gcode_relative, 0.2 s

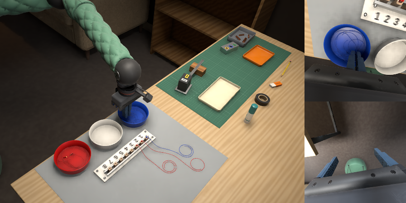R 831 -179 151, 0 0 -100, 0 -100 0, 110. L 903 517 29, 0 0 -100, -8 -100 0, 5. Camera 1343 -24 819, -37 60 -71, 80 60 9

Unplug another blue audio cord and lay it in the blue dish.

T2 G91 G1 X-0.1 Y-0.7 Z0.2 A-0.1 B-0.3 C0.0 S19.7
